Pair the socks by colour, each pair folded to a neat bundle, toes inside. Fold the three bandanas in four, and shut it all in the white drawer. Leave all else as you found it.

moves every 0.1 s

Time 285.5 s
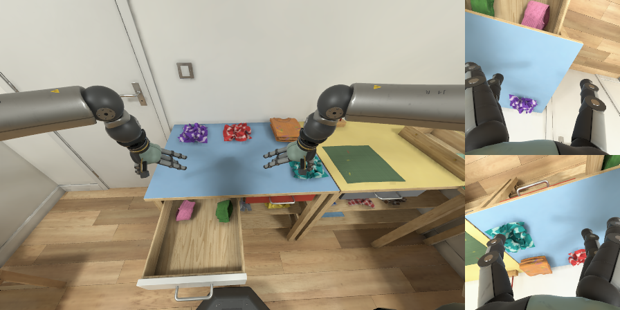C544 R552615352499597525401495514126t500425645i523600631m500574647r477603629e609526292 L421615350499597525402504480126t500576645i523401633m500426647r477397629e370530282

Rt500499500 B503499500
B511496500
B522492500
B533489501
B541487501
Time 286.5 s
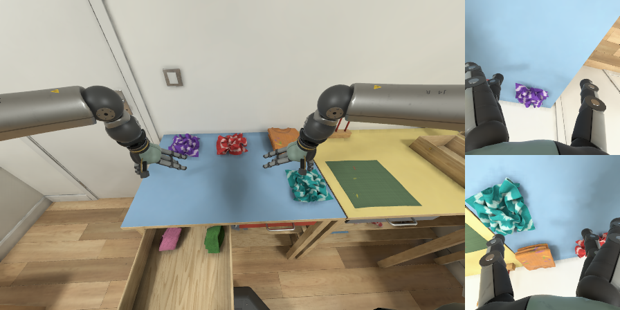C544 R552615352499597525401495514126t500424645i523602629m500574647r477603629e609526291 L421615349499597525402504480126t500576645i523401633m500426647r477397629e370530282

B524492500
B513495500
hold
hold
hold
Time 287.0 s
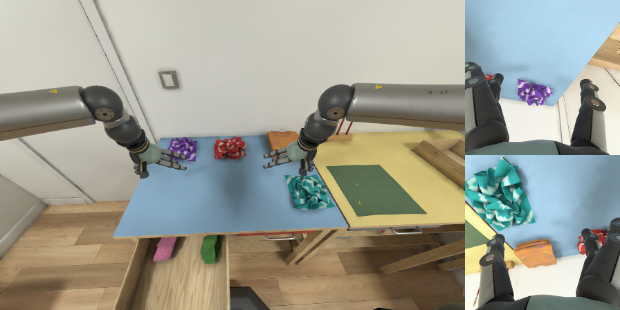C544 R552615352499597526401495514126t500424645i523602629m500574647r477603629e610526291 L421615349499597526402504480126t500576645i523401633m500426647r477397629e370530282

hold
hold
hold
hold
hold
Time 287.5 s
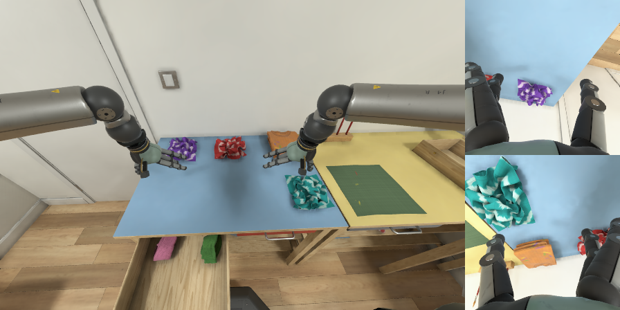C544 R552615352499597525401495514126t500424645i523602629m500574647r477603629e609526291 L421615350499597525402504480126t500576645i523401633m500426647r477397629e370530282

hold
hold
R499500501500496499500t500504500m500496500 L501500501500504501500t500496500m500504500
R497500502500492498500t500508500m500493500 L502500502500508502500t500493500m500507500
R496499504501487496500t500510500m500490500 L503499503500513504500t500490500m500510500
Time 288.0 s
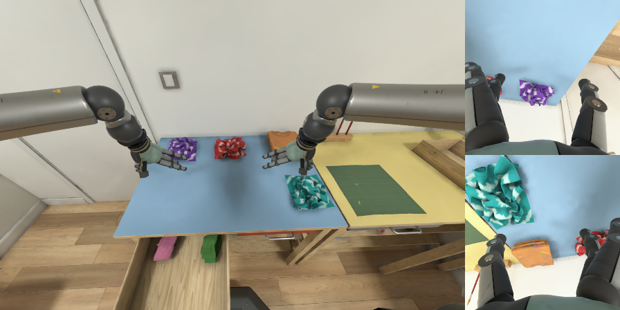C544 R551615353499597525400497508124t500428645i523602629m500570647r477603629e609526292 L421615350499597525401502486124t500572645i523401633m500430647r477397629e370530283

R495499506501484495500t500510500m500490500 L504499505501517505500t500490500m500510500
R495500506501483495500t500509500m500490500 L504500505501518505500t500491500m500510500
R494500507501482494500t500508500m500490500 L504500505500518505500t500492499m500510499
R494500507501482494500t500506500m500489500 L504500505500518505500t500494499m500511499
R494501507500482495500t500506499m500489499e489495507 L504500506501517505500t500494500m500511500
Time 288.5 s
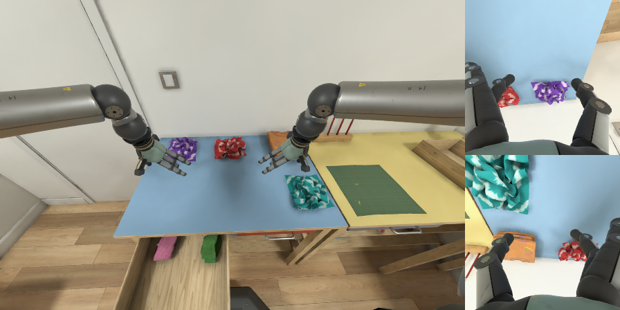C544 R548616357500596527403507475095t500441646i523602629m500554647r477603629e604524296 L423616354498596526402493519094t500559645i523401633m500447646r477397629e373529285

R494501507500482495500t500506499m500489500 L504500506501518506500t500493500m500511500
R494500507501482495500t500507499m500489500 L505500505501518506500t500492500m500511500e508495506
R494501508501482495500t500508500m500489500 L505500505500518505500t500491500m500511500e508494505
R494501508501483495500t500509500m500488500 L504499506500518505500t500491500m500511500
R494501508501483495500t500509500m500488500 L504499506501517505500t500491500m500512500
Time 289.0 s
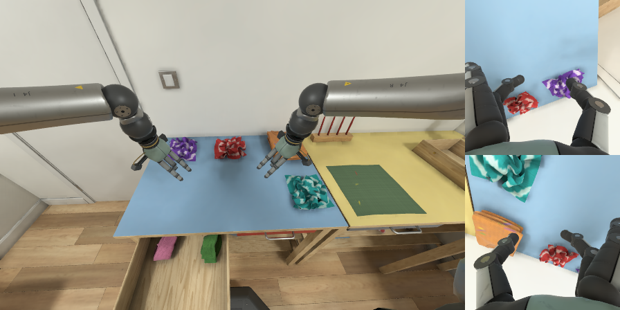C544 R545617362501596528419517444069t500451645i523602629m500537647r477603629e599522299 L426616358498596528416483551068t500549645i523401633m500463647r477397629e377527288

R493501508501482495500t500509500m500488500 L505501505501517505500t500491500m500512500
R493501508501482495500t500509500m500489500 L505501506500518505500t500492500m500511500
R494501509501482495500t500509500m500495500 L504500506500518505500t500491500m500505500
R494502509501482495500t500510500m500496500e488497506 L505500506501518505500t500490500m500504500
R494502509501483495500t500511500 L505500506501518505500t500489500
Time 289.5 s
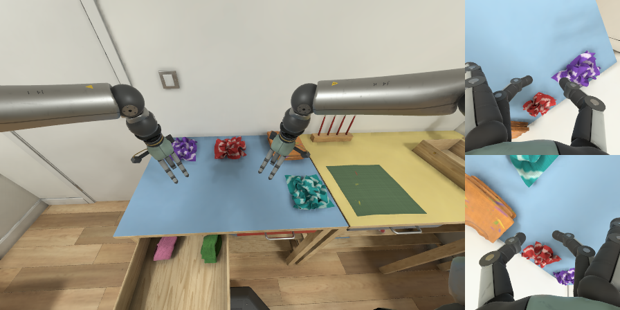C544 R541618367500596529444524421043t500463645i523602629m500524647r477603629e594521301 L428617361498596529440476576043t500537645i523401633m500476647r477397629e380526290

R493501509501482495500t500512500 L505500506501518505500t500488499m500502500
R493502509501483495500t500502499m500496499 L505501505500517505500t500496499i500496497m500507499
R493502509501483495500t500505498i500497503m500489497r500497502 L505501505500518505500t500488496i500499499m500521493r500503502e509496506
R494502509501482495500t500503500i500501500m500501500r500500499 L505501506501518505500t500498500i500497497m500499500r500501500
R494503509501482495500t500504500m500503501r500501499 L505500507501517505500t500498500m500498501r500499499
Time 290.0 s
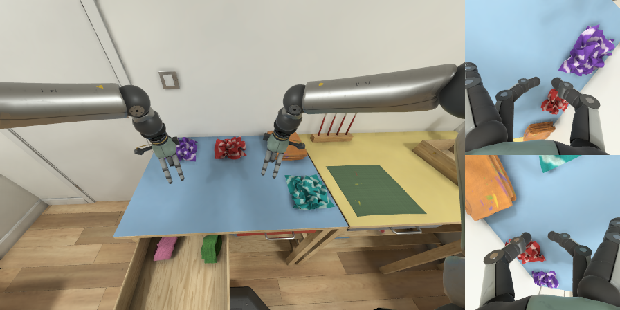C544 R537620373499595530477529407027t500473644i523602630m500517645r477601631e588521304 L431618365499595530473471592017t500524643i523400631m500489643r477400631e383524293

R494503510501483494500t500503501 L505501506500518505500t500500501m500489503
R492502510501483494500t500502500m500496499r500500501e489508508 L505501506501518506500t500499501
R492502510501483494500t500507498i500498502m500487496r500495504 L505501506501517506500
R493504510502484494500t500501500i500502498m500502500r500500501 L506500506501517506500
R494504511502484494500i500502498 L506500506501517506500
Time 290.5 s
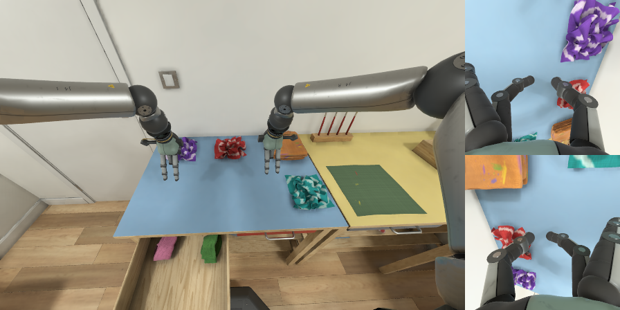C544 R533622380500595532512532406019t500478644i523600631m500514644r477600631e581523308 L434618369498595531508469595028t500524645i523398629m500479646r477397629e387523295

R493505511501484494500e487508508 L505501506501517507500
R493505511501484494500e488512509 L505502506501517507500
R492507511501483494500i500503497e487511508 L506502506501518507500
R493507512502484494500 L506501506501517506500
R492508512502484494500 L506501506501517506500e507506507
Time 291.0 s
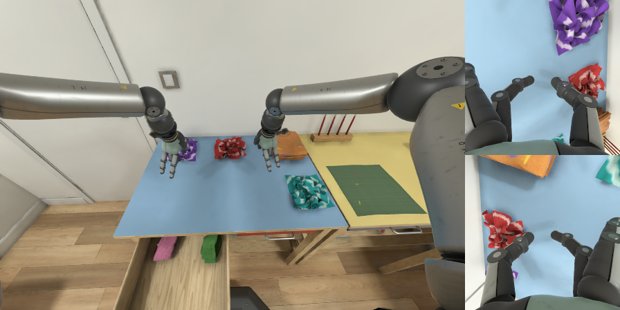C544 R529625386501594534544530416028t500476645i523601631m500522646r477602629e575526311 L436620373497594533543471586028t500524645i523398629m500478646r477397629e393522298

R492508512502483494500e485510508 L506502506501517507500
R492508512501484494500e486514508 L505503507501517507500
R493509513501484494500e486514507 L506502507501518506500
R493510513502484494500e486515507 L506502506501517506500
R492510513502483494500e485517507 L506502507502518507500e507506507
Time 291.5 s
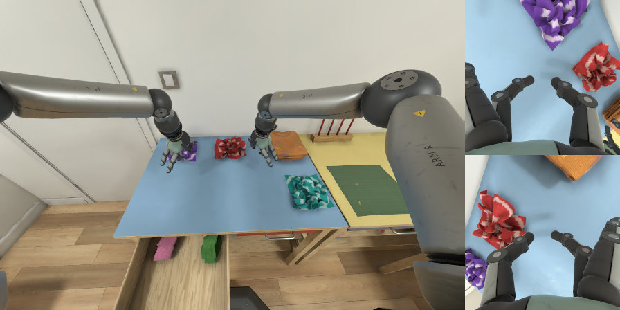C544 R525631394501593536572524435028t500476645i523601631m500522646r477602629e568532315 L440621378497593536572477566028t500524645i523398629m500478646r477397629e397522301

R492510513501484494500e484515506 L507502507501517506500e504511507
R492511513501483494500e483516506 L506503507501517506500
R491511514502483494500e483518506 L506503507501517507500
R492511514502484494500e482518505 L506503506501517507500
R493511513502484494500e481519505 L507501507501518506500e505508506
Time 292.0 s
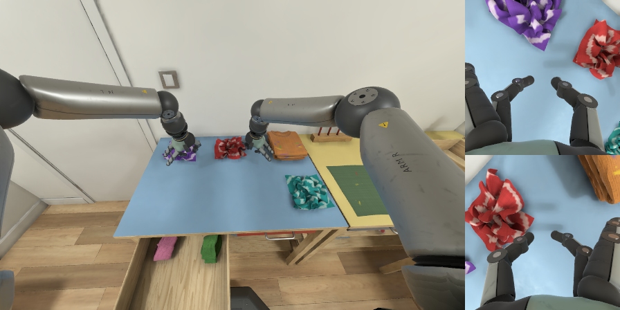C544 R520637403500592538591515462028t500476645i523601631m500522646r477602629e559540318 L443623382497592538592487538028t500524645i523398629m500478646r477397629e401524303

R492512513502484494500e481521504 L506502507501518506500e504511506
R491512514501484494500e479523503 L506503507501517506500e508506506
R492512514501484494500e478523502 L506503506501516506500
R494510512502487495500e480522501 L506502505501514505500
R496507507501491496500e483518501 L504501503501510504500
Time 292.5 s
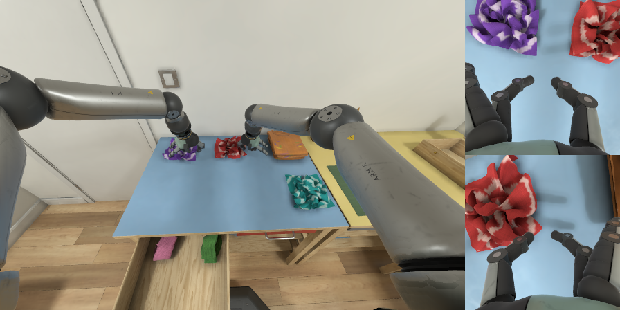C544 R516644411499592540599505490028t500476645i523601631m500522646r477602629e550550319 L446625386499592540600498507028t500524645i523398629m500478646r477397629e403526305

R499502503501495498500 L502499501501505502500
L501500499
hold
hold
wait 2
R501498497
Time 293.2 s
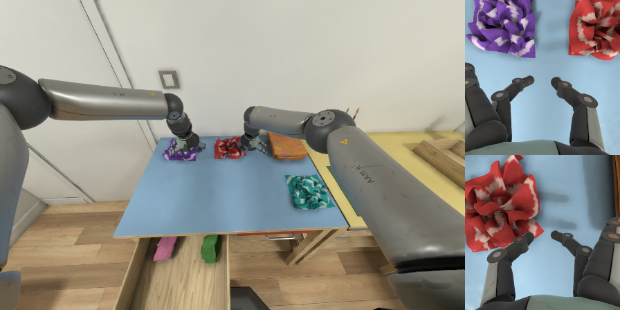C544 R515645412499591541600503495028t500476645i523601631m500522646r477602629e548552319 L447625387499591541600500502028t500524645i523398629m500478646r477397629e404526305

hold
R501499498
hold
hold
R500501499500501500500
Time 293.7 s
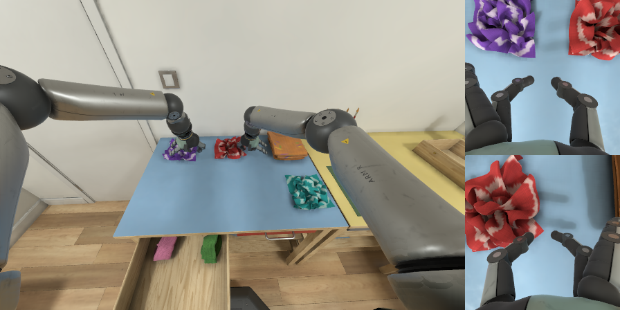C544 R515645412499591541600503494028t500476645i523601631m500522646r477602629e549551319 L447625387499591541600500502028t500524645i523398629m500478646r477397629e404526305

R499504499500503500500
R498507500500505499500
R497509501500506498500
R495509500500506498500
R495507500500506499500
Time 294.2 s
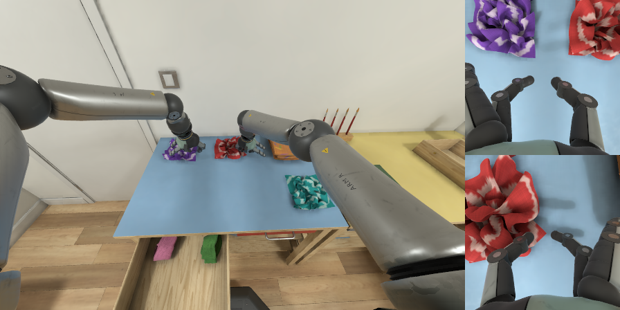C544 R513650413505591540599501485028t500476645i523601631m500522646r477602629e540557318 L447625387499591540600500502028t500524645i523398629m500478646r477397629e404526305

R495507499500504499500
R494506499500502499500
R493505499
R492504499
R493502498
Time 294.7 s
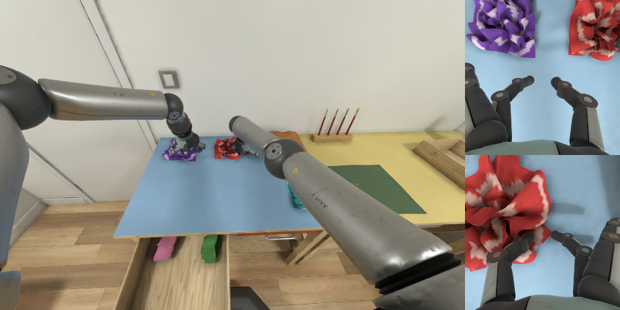C544 R509653414507592540598500482028t500476645i523601631m500522646r477602629e526568314 L447625387499591540600500502028t500524645i523398629m500478646r477397629e404526305

R495500497
hold
R502499497
hold
hold
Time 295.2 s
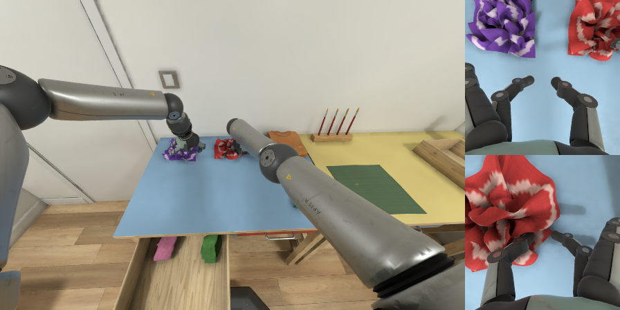C544 R508654414507591540598500482028t500476645i523601631m500522646r477602629e523571313 L447625387499591541600500502028t500524645i523398629m500478646r477397629e404526305

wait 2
R502499496
R502500496
R502501495
R502502495
R502502495
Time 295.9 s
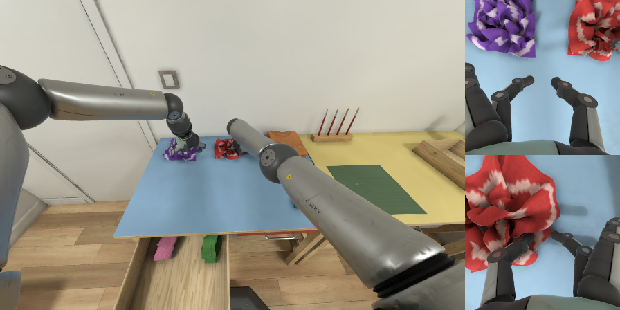C544 R508654414507591540598500482028t500477645i523601631m500522646r477602629e523571313 L447625387499591541600500502028t500524645i523398629m500478646r477397629e404527306

R502502495500501500500
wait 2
Rt500500501i500502498m500499501
Rt500504501m500496501
Rm500496500
Rt500505500m500494500
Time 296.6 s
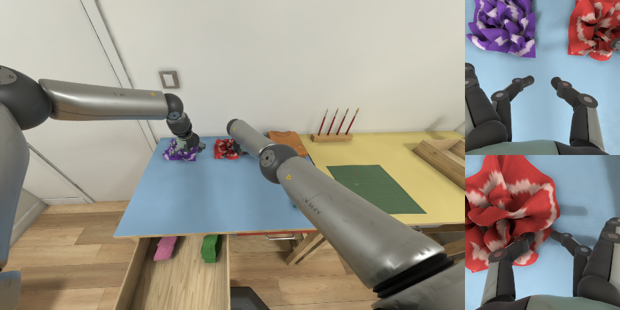C544 R508654415507591540598501481025t500478645i523600632m500520647r477602629e523571313 L447625387499591541600500502028t500524645i523398629m500478646r477397629e404527306

Rt500506500m500494500
Rt500506500m500495500
Rt500506500m500494500
Rt500506500m500494500
R504502495t500507500m500494500
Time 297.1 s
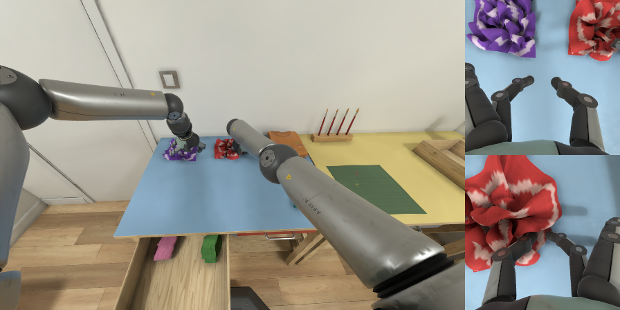C544 R507654415507591540598501481012t500482646i523600632m500512647r477602629e523571313 L447625387499591541600500502028t500524645i523398629m500478646r477397629e404527306

Rt500507499m500494499
R504502494t500507499m500494500
Rt500507499m500495500
Rt500506499m500495500
Rt500506499m500494499
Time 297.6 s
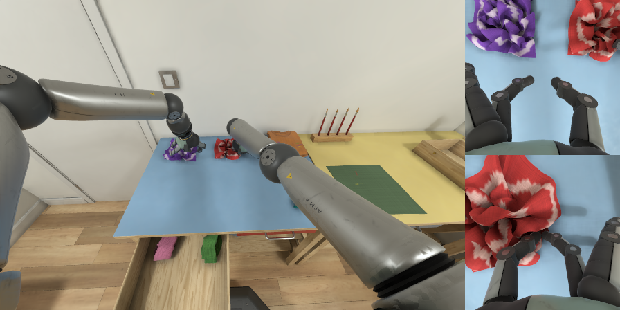C544 R507654414507591540598501481000t500489646i523600632m500505648r477602629e524571313 L447625387499591541600500502028t500524645i523398629m500478646r477397629e404527306

Rt500506499
Rt500507497m500490495
Rt500518491i500500499m500472483r500496503
Rt500528483i500497502m500461469r500494505
Rt500530480i500495504m500458464r500494505
Ri500495504r500494505
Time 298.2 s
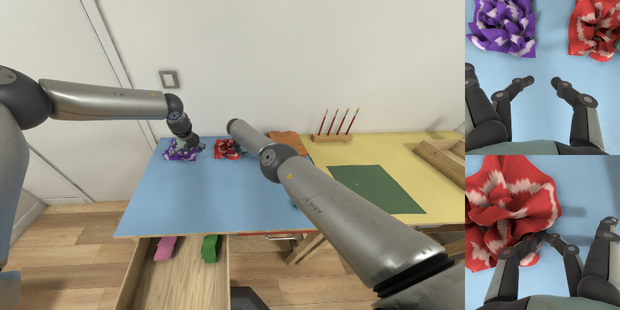C544 R508654414507591540598500481000t500492644i523594636m500502646r477597633e524571313 L447625387499591541600500502028t500524645i523398629m500478646r477397629e404527306

Rt500529481i500497502r500493505
Ri500498502r500493504
R502502496i500498501r500493504
Ri500498501r500493504
Rr500494504
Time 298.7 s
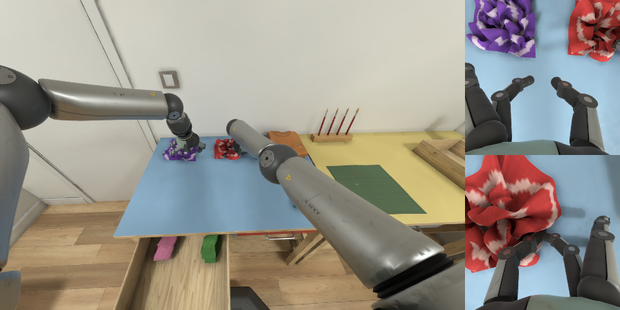C544 R508654414507591540598500481000t500493644i523587641m500503646r477588639e523571313 L447625387499591541600500502028t500524645i523398629m500478646r477397629e404527306

Rr500494503
Rr500493504
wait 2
Rr500493503
R502502496r500493504
hold
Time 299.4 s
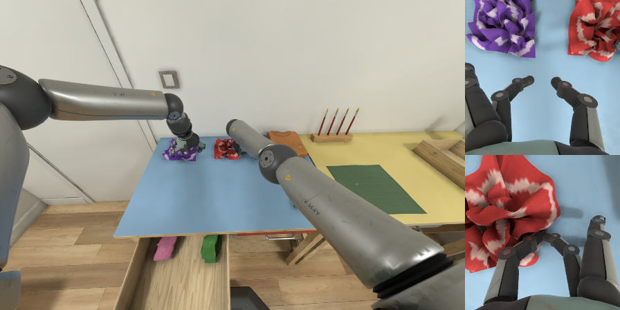C544 R508654414508591540598499481000t500493644i523584643m500503646r477585641e523571313 L447625387499591541600500502028t500524645i523398629m500478646r477397629e404527306

R501503496r500494503
Rr500494503
hold
R501502497r500493503
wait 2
R503498495r500494503
R503497493r500495503
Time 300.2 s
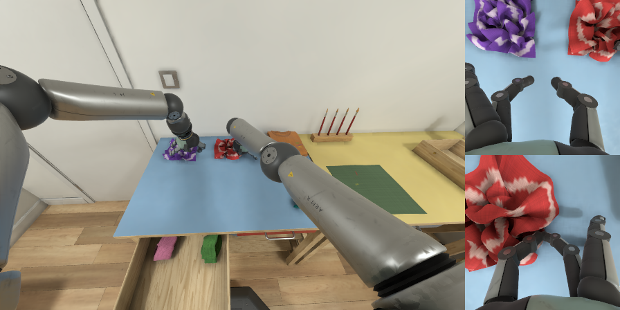C544 R509654413508591540598499481000t500493644i523584643m500503646r477581643e524570313 L447625387499591541600500502028t500524645i523398629m500478646r477397629e404527306

R505493492500500502500r500495503
R506488490500499503500
R508484490501498502500m500457464e542480510
R510485490501497501500e535489507
R510489491500496501500e527491503
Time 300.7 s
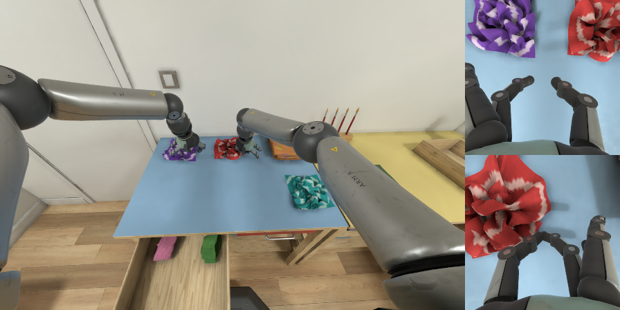C544 R512648409505591541599502485000t500493644i523584643m500503647r477578645e543559319 L447625387499591541600500502028t500524645i523398629m500478646r477397629e404526305

R511489492500496500500m500459465
R513490491500496500500
R513491492499496500500t500526483i500503498m500462468r500497501
R512493494499497500500t500520488i500499500m500469477r500494502
R509495496500498500500t500514492i500498501m500478485r500493503
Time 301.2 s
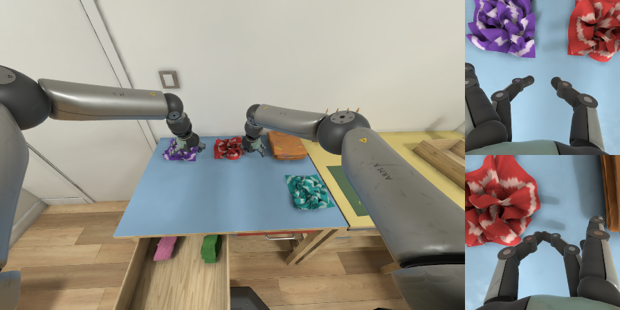C544 R518643406503591541600501491000t500493644i523581645m500503646r477574647e556553319 L446625387499591541600500502028t500524645i523398629m500478646r477397629e404526305

R505497497t500507495i500498501m500486491r500493503
R501499498500499500500t500501498m500496497r500493502
Rt500499499i500508495m500499499r500504498
R501499498i500513492m500499499r500513495
Ri500515491r500517493
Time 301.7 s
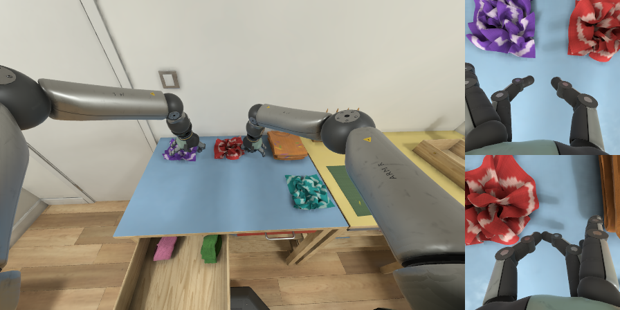C544 R519643406502591541600501492000t500490643i523583644m500505646r477577646e558552319 L447625387499591540600500502028t500524645i523398629m500478646r477397629e404526305

Ri500513492r500514493
R500500499i500506496
R499501501t500499500i500505497m500501500r500508495
R497503504501499500500t500497501i500506495m500505501r500512492
R495506506502498500500t500495501m500508501r500513491
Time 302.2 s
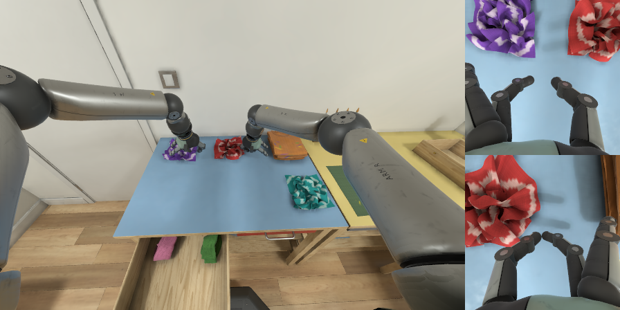C544 R518644408502591542600501493002t500488644i523594636m500508646r477594636e557553319 L447625387499591541600500502028t500524645i523398629m500478646r477397629e404526305

R493508507502497500500t500496501i500505496r500511492
R492508507502497499500t500498501m500503501
R491508506503497499500t500500501
R490508504t500501500i500504497m500499500
R491508503501499500500i500504497
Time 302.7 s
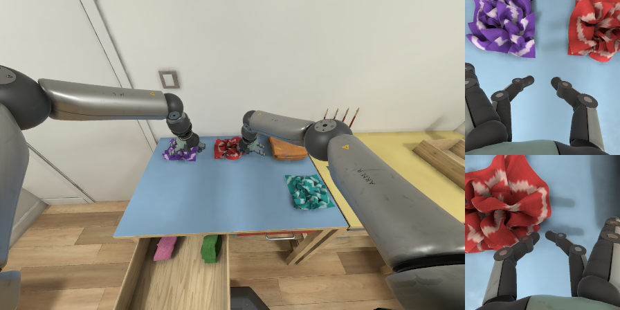C544 R513649412501589545600500498008t500486645i523599633m500512647r477601630e550558319 L447625387499591541600500502028t500524645i523398629m500478646r477397629e404526305

R490508503501499500500t500501500i500504496r500502498
R490509502t500501500i500503497
R492506500t500501500i500504497m500499499
R495504499t500502500m500498499
R498502499i500503497
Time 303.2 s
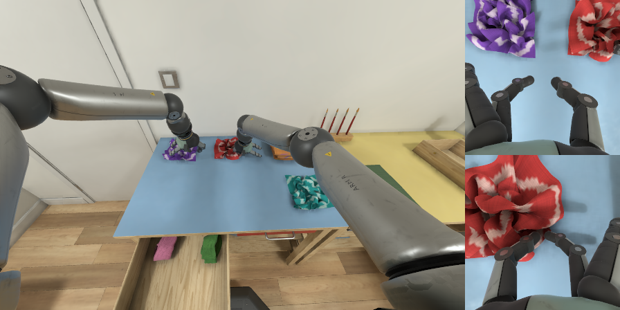C544 R508654413500589545600500499005t500488645i523602630m500511646r477601631e542562318 L447625387499591541600500502028t500524645i523398629m500478646r477397629e404526305

Ri500501499m500499500
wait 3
R501499498
R501500498
hold
R500501497
